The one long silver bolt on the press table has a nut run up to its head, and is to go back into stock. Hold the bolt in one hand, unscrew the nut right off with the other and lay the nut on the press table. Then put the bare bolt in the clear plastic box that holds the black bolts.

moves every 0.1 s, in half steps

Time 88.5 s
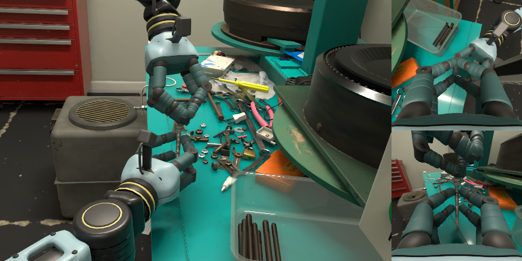C528 R498579381534500594594501466005t519490632i519511631m481511631r481489631e431574270 L500563380526575439407501462000t519506628i519495627m481493629r481502623e422501449

Rt500502499i500499500m500499500r500501500 Lr500508504
Rt500506497i500494497m500494497r500506497 Lm500499501r500508504
Rt500508497i500494497m500494497r500507496 Lt500498499i500502499m500505498r500502502
L498504496t500496498i500505498m500507497r500501501
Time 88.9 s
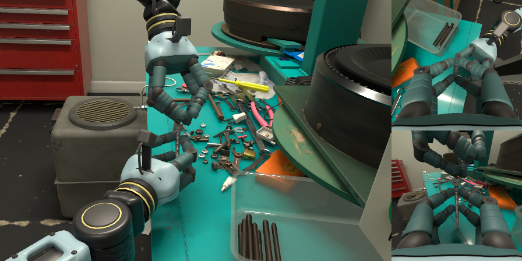C528 R497579381534500594594500466004t519490631i519510631m481510631r481490631e431574270 L500563380526575439407501462002t519509629i519491628m481491630r481503624e421501449

Rt500507498 Lt500495498i500507497m500508496r500499500
Rr500506498 Lt500496499i500506498m500508496r500499500
Lt500496499i500506498m500509496r500498500
Lt500502501i500497501m500500501r500506504
Lt500504502i500495502m500498501r500508505
hold
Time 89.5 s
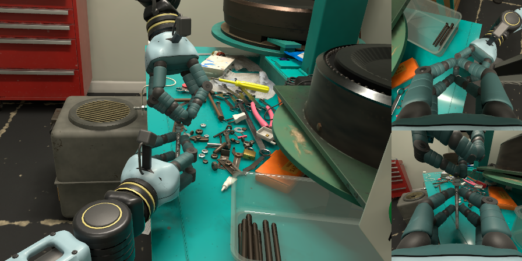C528 R498579381534500594594500466004t519491632i519510631m481510631r481490631e431574270 L500563380526575438407501462000t519507629i519493628m481491630r481503624e422501449

Lt500499499i500502499m500505497r500503502
Lt500496498i500505498m500507497r500501501
Lt500495498i500507497m500508496r500500501
Li500506498m500508497r500499501
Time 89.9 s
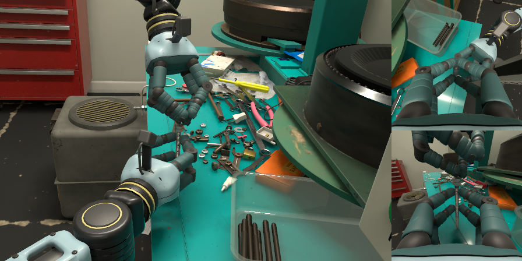C528 R498579381534500594594500466004t519491632i519510631m481510631r481490631e431574270 L500563380526575439407501462000t519507629i519494628m481491629r481502624e422501449

Lt500496499i500506498m500509496r500498500
Lt500502501i500497501m500501500r500507504
Lt500503501i500495502m500499501r500508504
Lm500499501
Lt500499499i500503499m500505498r500503502
